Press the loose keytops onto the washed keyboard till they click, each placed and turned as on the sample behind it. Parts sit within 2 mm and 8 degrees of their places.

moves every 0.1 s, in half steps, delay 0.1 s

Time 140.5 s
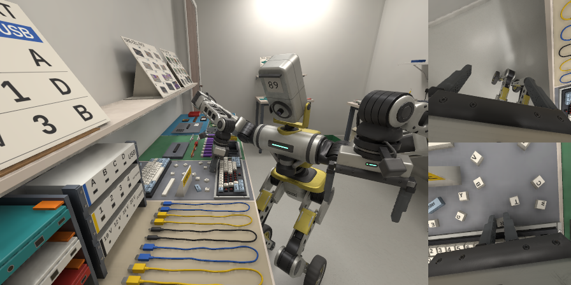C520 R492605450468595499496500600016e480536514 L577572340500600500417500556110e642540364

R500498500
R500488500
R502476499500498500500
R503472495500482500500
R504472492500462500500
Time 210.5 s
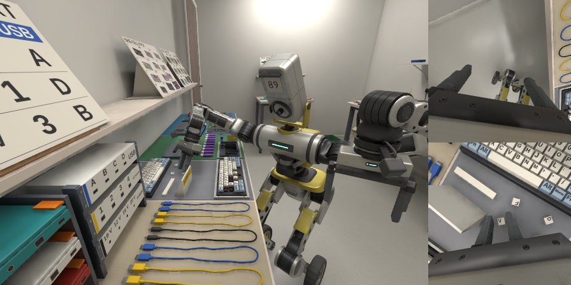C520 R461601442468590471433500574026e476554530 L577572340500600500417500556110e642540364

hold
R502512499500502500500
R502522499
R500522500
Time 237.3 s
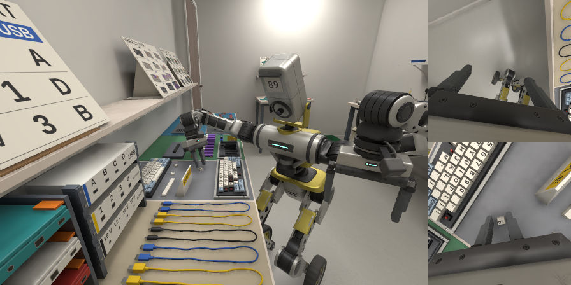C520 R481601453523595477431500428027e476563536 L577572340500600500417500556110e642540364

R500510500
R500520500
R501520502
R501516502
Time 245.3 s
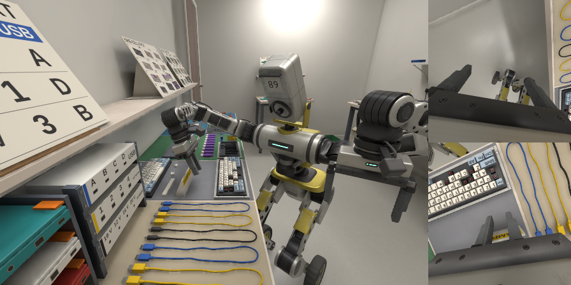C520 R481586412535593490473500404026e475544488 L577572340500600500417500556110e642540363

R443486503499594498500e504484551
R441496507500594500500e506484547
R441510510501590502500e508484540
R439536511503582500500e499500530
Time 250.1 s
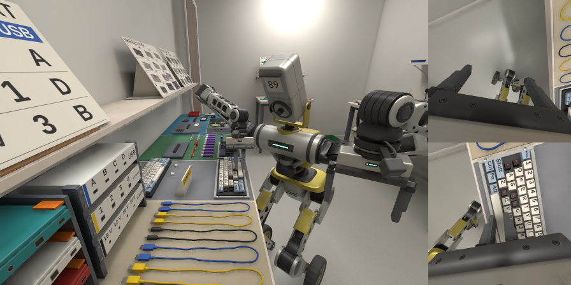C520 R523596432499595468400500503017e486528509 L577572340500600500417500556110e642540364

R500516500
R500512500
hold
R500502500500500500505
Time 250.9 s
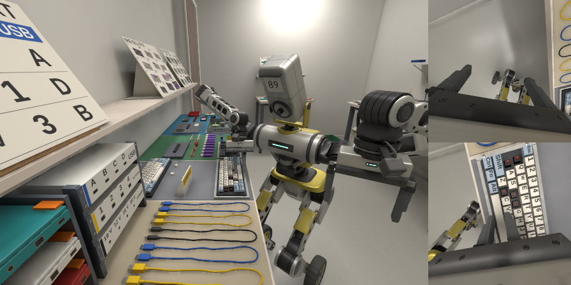C520 R523599432499595468400500503022e485528508 L577572340500600500417500556110e642540364

R500488500
hold
hold
R500500500500500500478
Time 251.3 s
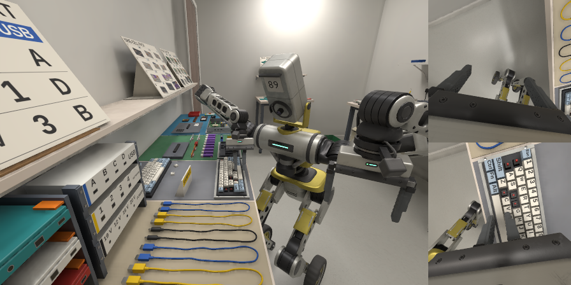C520 R523597432499595468400500503022e486528509 L577572340500600500417500556110e642540364

hold
hold
hold
R500502500
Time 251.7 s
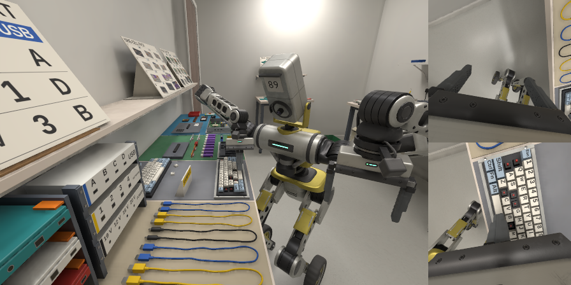C520 R523597432499595468400500503000e486528509 L577572340500600500417500556110e642540364

R500510500
R501520502
R500524503
R500522503
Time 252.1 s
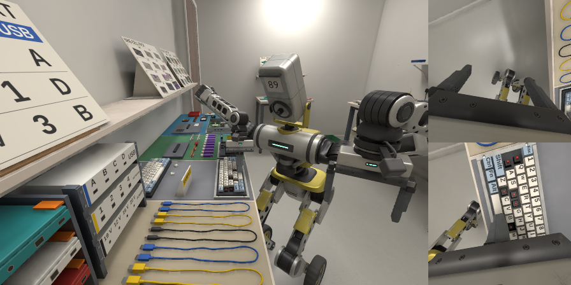C520 R523599432499594467400500503000e485528508 L577572340500600500417500556110e642540363

R500522503
hold
hold
R500500503
R498480504503502500526
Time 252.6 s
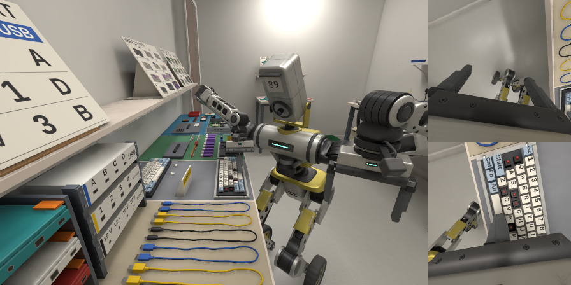C520 R523599432499594466400500503000e485529509 L577572341500600500417500556110e642540363

R493466504500508500500e511492519
R481466505497518500500e509496526
R451478510496530501500e488520533
R419488515496542501500e479534544
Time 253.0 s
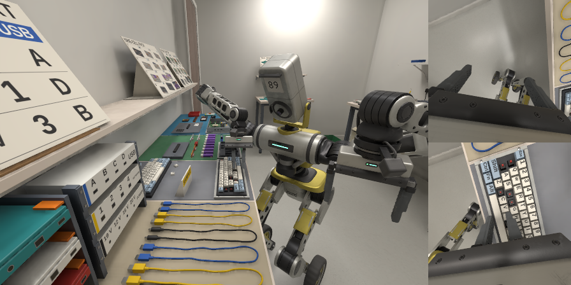C520 R519593433495594466401500513026e485530514 L577572340500600500417500556110e642540364

R393496521496550501500e473550549
R377502524494556502500e474554550
R366510526494562502500e475558542
R363514526495566504500e480552532
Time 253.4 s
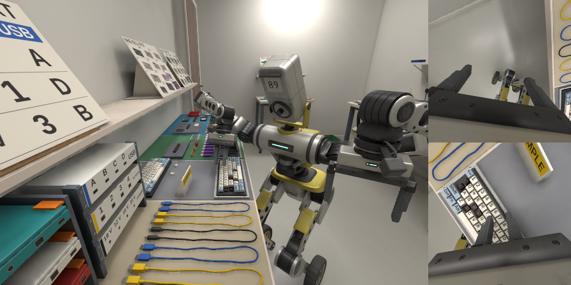C520 R499593437484593467411501545026e481538523 L577572340500600500417500556110e642540364

R363518526497566505500
R366518523498564507500
R376518517498560507500e485522492
R388518510498554504500
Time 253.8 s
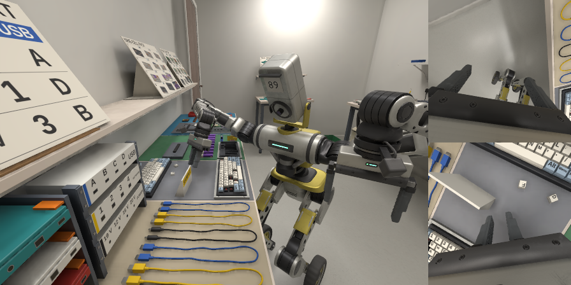C520 R469596443467591476443501582026e477547527 L577572340500600500417500556110e642540364

R409516506500544503500
R432512502501534504500
R463510499500518503500
R489508499
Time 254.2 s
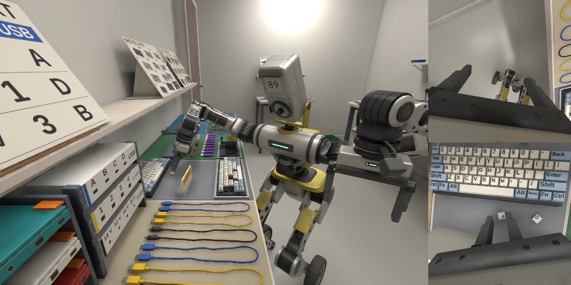C520 R448600445458590490476500597026e475550522 L577572340500600500417500556110e642540364

R499504498
hold
hold
R500500500
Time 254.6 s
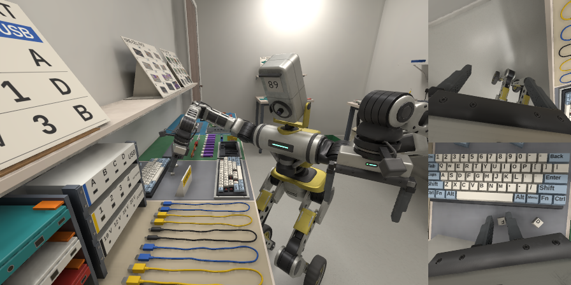C520 R447601445458590490476500597026e474550522 L577572340500600500417500556110e642540364

R500502500
R500512500500502500500
R498522501500504500500e492520499
R498522501e492522499
R500516500
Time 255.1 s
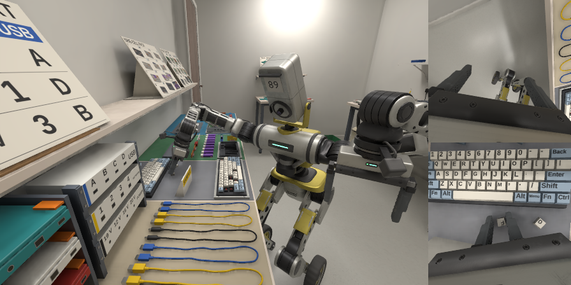C520 R447604445458590490478500597026e474552522 L577572340500600500417500556110e642540364

hold
R500502500500500500489
hold
hold
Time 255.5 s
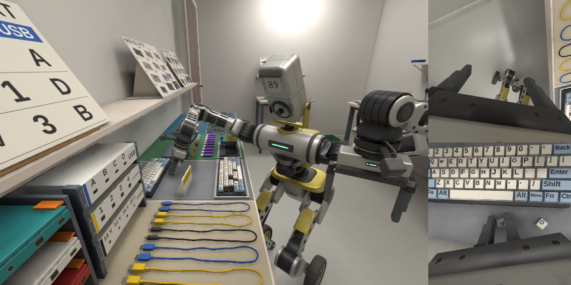C520 R447605445458590490478500598017e473553522 L577572340500600500417500556110e642540364

R500500500500500500497
R500498500
R500488500
R503474500500498500500
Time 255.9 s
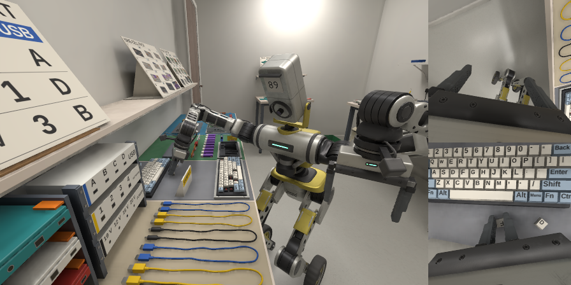C520 R447605445458590490478500598017e473553522 L577572340500600500417500556110e642540364

R510464499501484502500
R519460497500468503500
R535462495498454501500
R546466493500440500500
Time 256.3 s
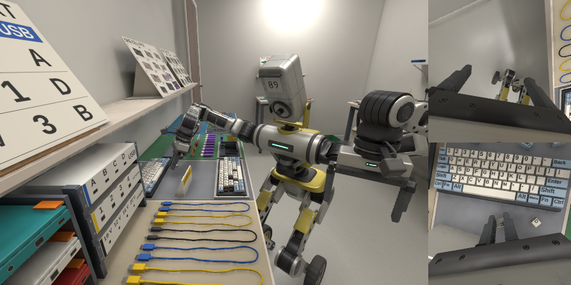C520 R450597444459590483462500592017e474552525 L577572340500600500417500556110e642540364

R559474490500428500500
R568478488500420500500
R575482484500414500500e506512523
R581486482500408500500e504506515
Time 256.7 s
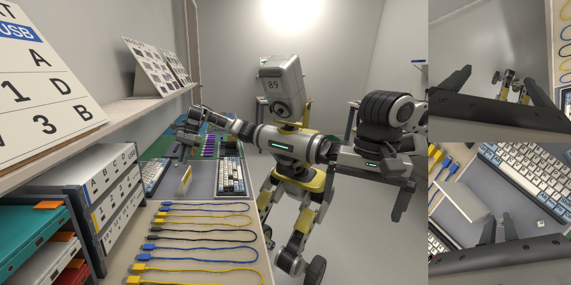C520 R464591442474590464418500557017e476556532 L577572340500600500417500556110e642540364

R586490481500406500500e500504503
R587494477500404500500e494500487
R588496474500404500500e490492472
R586500475500406500500e487488459
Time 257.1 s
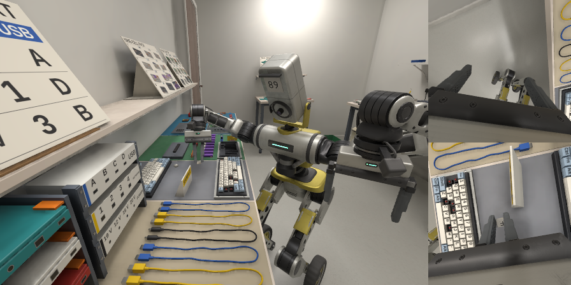C520 R483589437505590456401499489017e476557532 L577572340500600500417500556110e642540364

R582502476500406500500e485484445
R579504476500406500500e483484433
R572506477500410500500e484486422
R565508477500414500500e488490417
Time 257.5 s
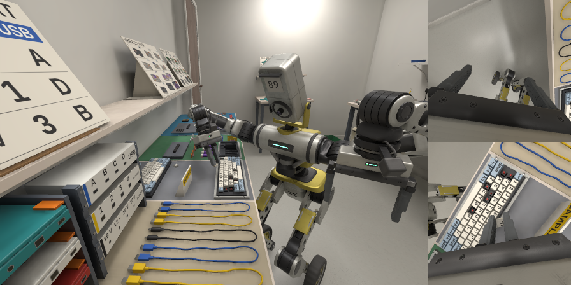C520 R503590431535590473439500421017e472553516 L577572340500600500417500556110e642540364

R556512482500422500500e492494418
R547514484500432500500e495498426
R537514488500446500500e498500439
R526516491500460500500
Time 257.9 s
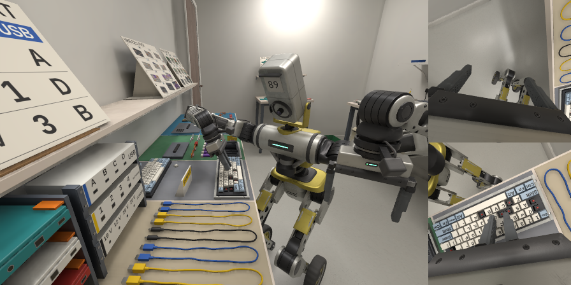C520 R513592428543590492482500402017e470552503 L577572340500600500417500556110e642540364

R515516496498478501500
R504512499
R500506500500500500500
hold
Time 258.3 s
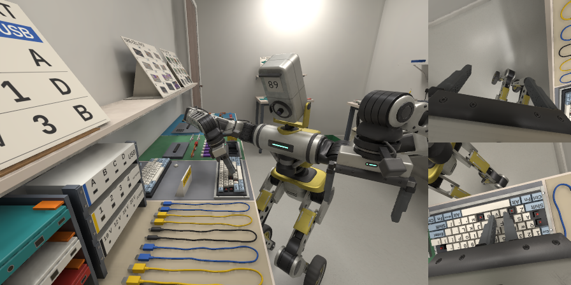C520 R515595427543590498496500400017e470553497 L577572340500600500417500556110e642540364

R500500500500500500500
R500500500
R500502500
R498510501
R498516501
R500516500
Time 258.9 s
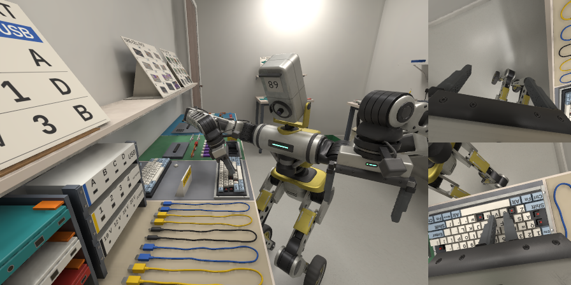C520 R515597427543590498496500400017e470554497 L577572340500600500417500556110e642540364

R500512500
R498508501
R498502501500500500505
R500500500
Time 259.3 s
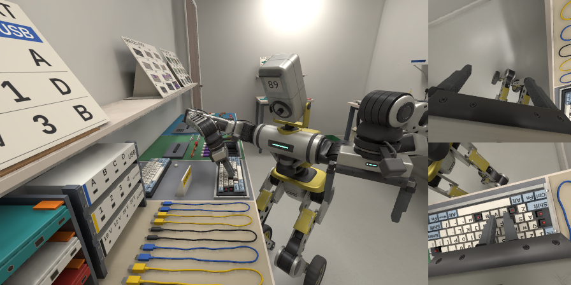C520 R515599427543590498496500400019e470555497 L577572340500600500417500556110e642540364

R500498500
R500490500
R500484500
R502488499
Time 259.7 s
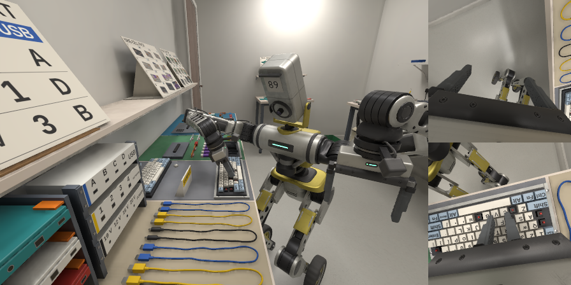C520 R515598427543590498496500400022e470554497 L577572340500600500417500556110e642540364

hold
hold
R500500500500500500478
hold
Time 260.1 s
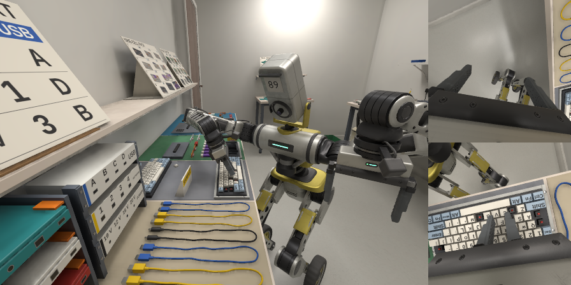C520 R515596427543590498496500400020e470554497 L577572340500600500417500556110e642540364

hold
hold
R500502500
R500510500
R500520500
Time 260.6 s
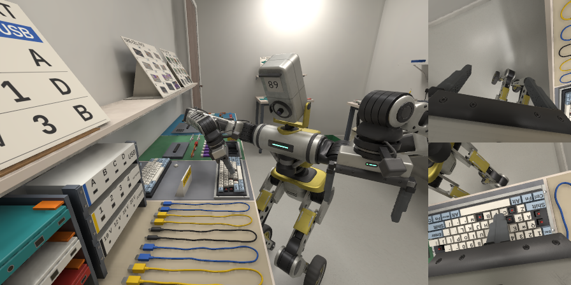C520 R515597427543590498496500400000e470554497 L577572340500600500417500556110e642540364

R498524501
R500522503
R500524503
hold
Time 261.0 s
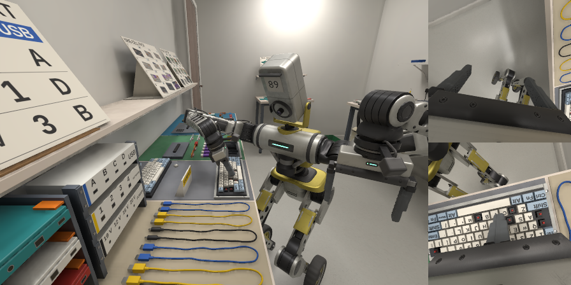C520 R515599427544590497496499400000e469555497 L577572341500600500417500556110e642540364

hold
R500502503
R498482504503500500526e506484501
R492468506501504502500
R484466508501508504500
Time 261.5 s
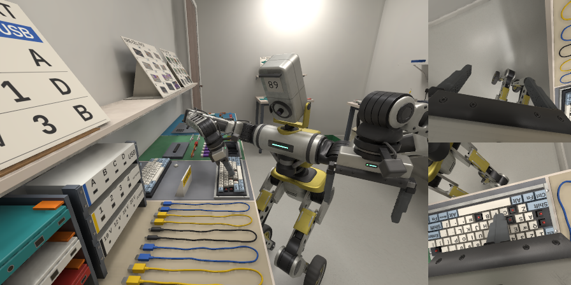C520 R515598427544590498496500400000e470554497 L577573340500600501417500556110e642540363

R461478519501516504500
R439490533499522506500
R418502545501526507500
R403510552504530507500
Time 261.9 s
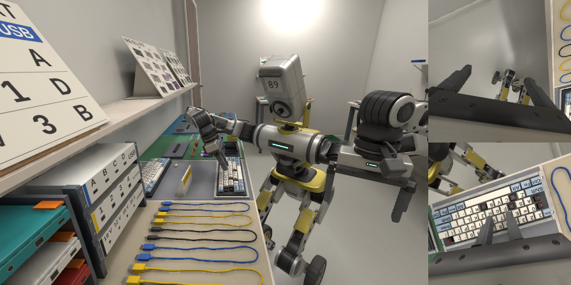C520 R507593432540591493485499401026e470553505 L577572340500600500417500556110e642540363

R394516560504532507500e507524580
R388518565502532509500e511526576
R385520565503532510500e512530568
R385522565505534509500e513528557
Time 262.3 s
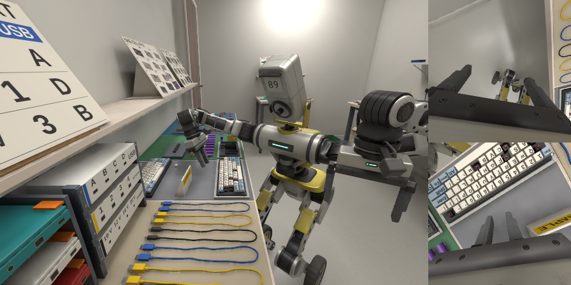C520 R484596445532594486462500408026e471559523 L577572340500600500417500556110e642540363

R392522561506530508500
R401518556508526509500
R416510546506522511500
R434504537505518509500
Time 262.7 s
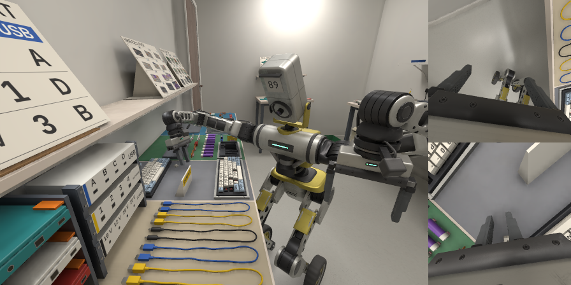C520 R460600458523596484442500419026e474565532 L577572340500600500417500556110e642540364

R461504519
R488506505503502503500
R499504498
hold
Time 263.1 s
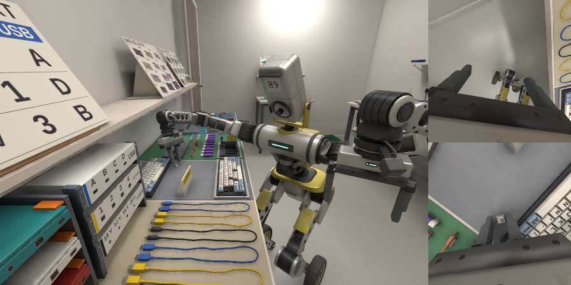C520 R451601464518597484435500424026e474566534 L577572340500600500417500556110e642540364

hold
R502512499500498500500
R503524500500496500500
R501522502
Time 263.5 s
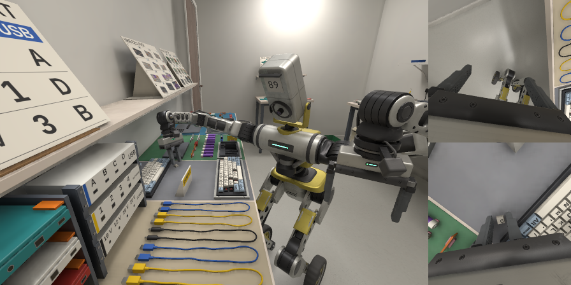C520 R451602463518597485435500424026e474566534 L577572340500600500417500556110e642540364

R500514500
hold
R500502500500500500489
hold
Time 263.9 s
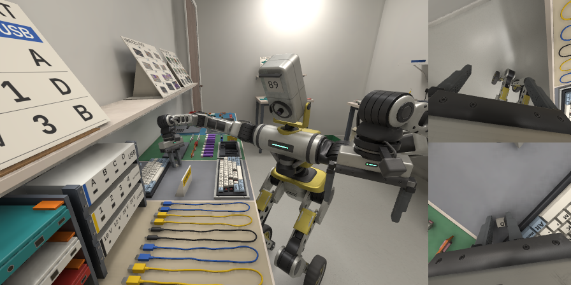C520 R451606463518597485436500423026e474567534 L577572340500600500417500556110e642540364

hold
R500500500500500500497
R500498500
R500488500
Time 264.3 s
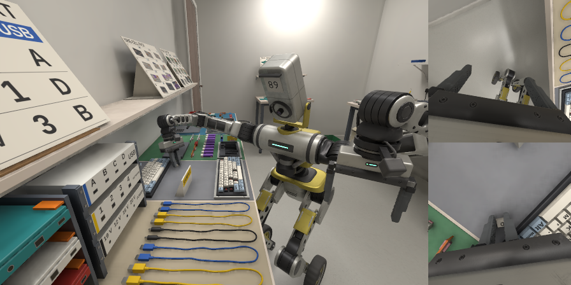C520 R451606463518597485436500423017e474567534 L577572340500600500417500556110e642540364

R502476499499500498500
R507470496492498491500
R516470492486496483500
R534472485484494477500
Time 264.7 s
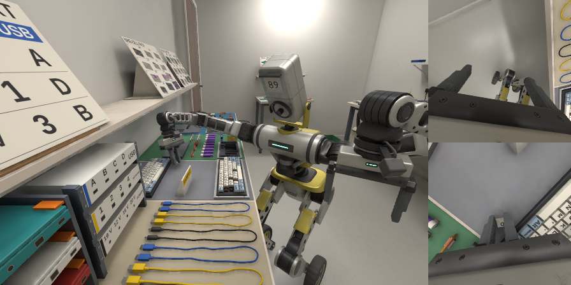C520 R452601463521596483437500422017e474566534 L577572340500600500417500556110e642540364

R554476474482490476500e503496503
R569478464484486477500
R579478458486482480500
R587482451491480486500
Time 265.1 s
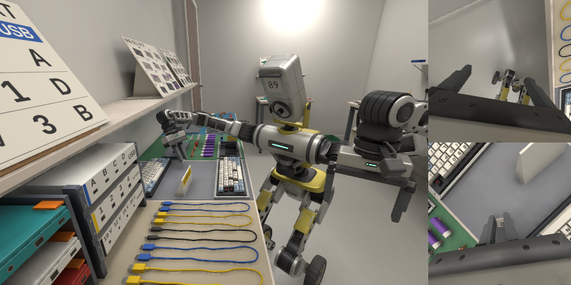C520 R463596457538588473443500418017e474566534 L577572340500600500417500556110e642540364

R591482447496478493500
R592484444500474500500e487468451
R589488441504472507500
R586494441505472512500
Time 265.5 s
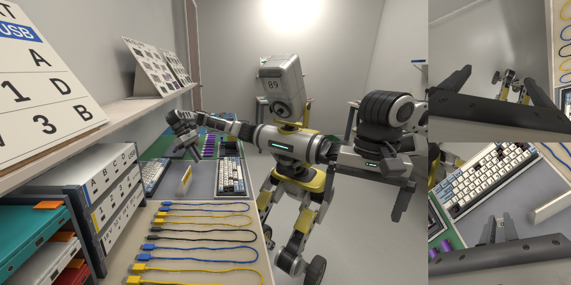C520 R483592446548585478458500409017e472562527 L577572340500600500417500556110e642540364

R582498442506474516500
R576500444504474520500
R570502447502474522500e509454414
R563506453504478520500
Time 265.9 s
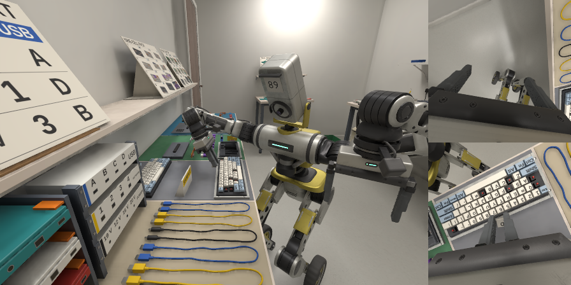C520 R501591433540591491478500402017e470553509 L577572340500600500417500556110e642540364

R555510460503480519500
R543512467501484517500
R529516476500488513500
R515514487498494507500
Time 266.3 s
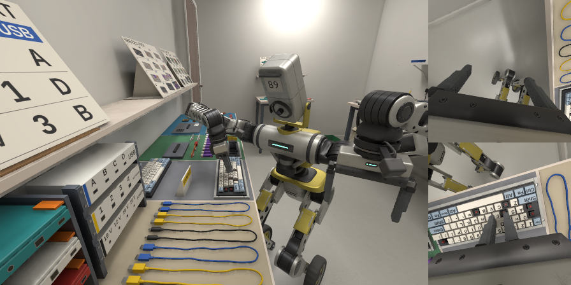C520 R514593423526597499495501400017e474545490 L577572340500600500417500556110e642540364

R505512496
R500508500500500500500
hold
hold
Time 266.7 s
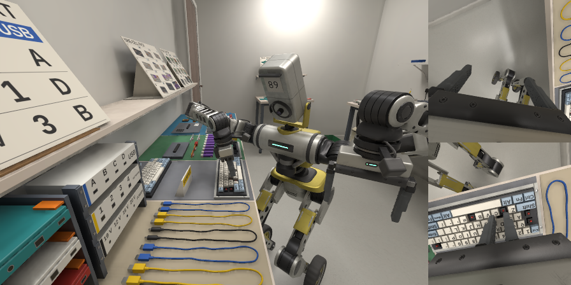C520 R515596422524597499496500400017e474546489 L577572340500600500417500556110e642540364

hold
R501508502
R501516502500498500500
R501518502
